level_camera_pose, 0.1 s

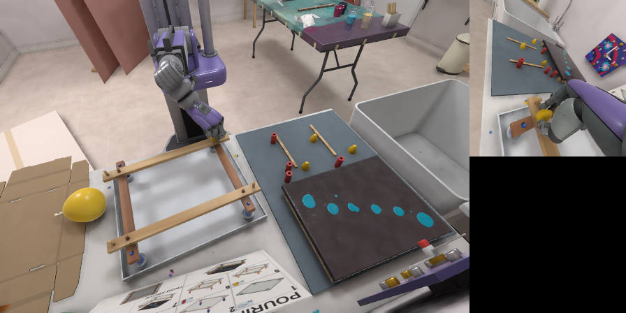R -85 524 539, 1 100 1, 90 -1 -44, 19, tips 15 29 122, 24 61 123, 6 63 123, -8 28 65, -17 31 57. Base. Camera 639, -2 76 64, 100 3 0
R479631385501600501590499456019t500500500i500500500m500500500r500500500l500500500 B500500500

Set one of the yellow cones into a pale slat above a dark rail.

R479632385501600501590499456004t502518494i499492498m499491496r500500499
